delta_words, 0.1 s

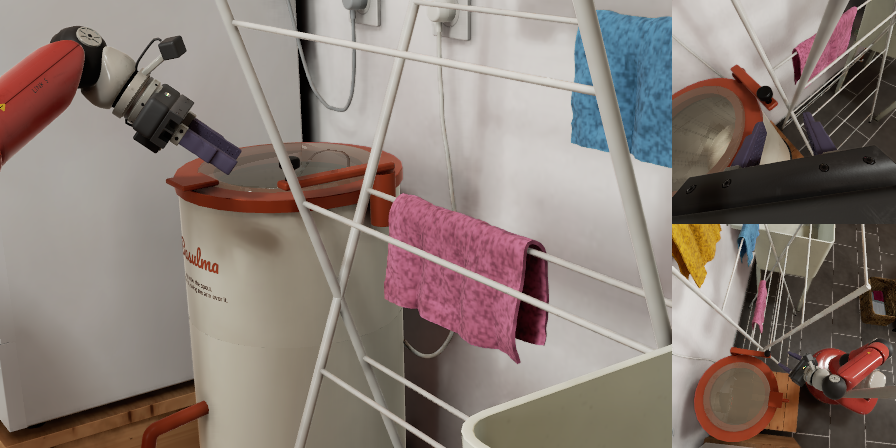R -152 340 1389, 80 60 -1, 0 -1 -100, 52. Camera 1215, -1 30 95, 100 4 0

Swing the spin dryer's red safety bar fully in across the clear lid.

R right 5 up 3 away 19 ccw 1 tipright 4
